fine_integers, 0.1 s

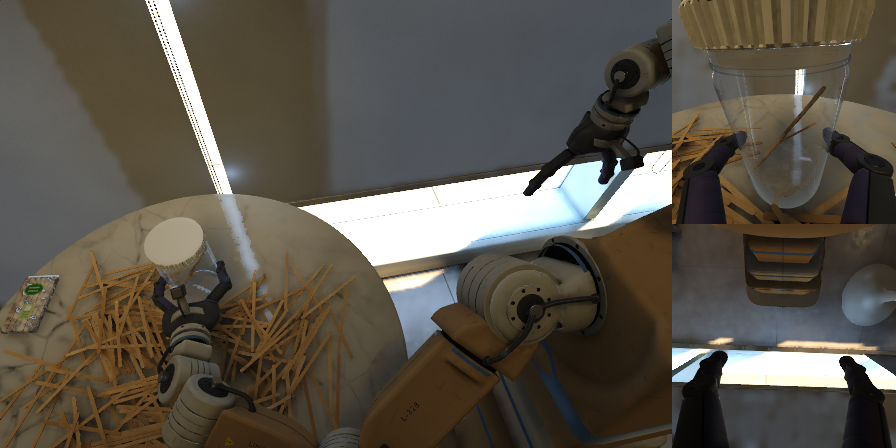R 284 13 167, 0 0 -100, 0 100 0, 126, tips 0 -74 146, 0 74 147. L 291 721 63, 96 9 -28, 9 -100 0, 85, tips 0 52 146, 0 -50 147. Camera -140 518 728, 59 -10 -80, -19 -98 -1
28366,1278,16667,-4,-31390,31,12610,0,-7438,14612,0,7362,14674,29143,72145,6285,-24690,-1118,-18472,8545,0,5166,14615,0,-5039,14710

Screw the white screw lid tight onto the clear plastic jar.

28506,1729,16808,475,-31414,-148,12610,0,-7187,14613,0,7111,14675,29173,72134,6680,-24689,-1117,-18472,7079,0,2470,14338,0,-840,13908
